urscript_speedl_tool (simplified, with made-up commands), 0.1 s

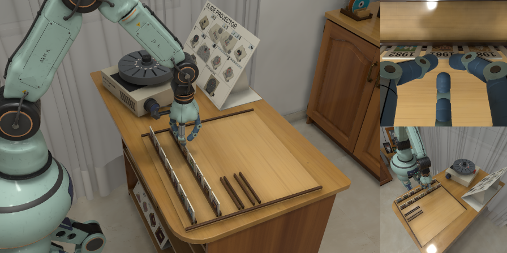R -16 829 1010, 1 100 -1, 15 0 99, 16, tips 0 -16 147, 14 8 146, -14 8 146. Base. Camera 918, 0 61 79, 100 0 0

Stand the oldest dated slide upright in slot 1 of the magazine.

speedl(in_tool([0.002, 0.000, 0.080, -0.01, 0.09, 0.09]), a=5)
rq_move(237)
set_thumb([0.000, 0.051, 0.000])
set_index([-0.043, -0.021, -0.001])
set_middle([0.040, -0.016, -0.003])
set_base([0.000, 0.000, 0.00])
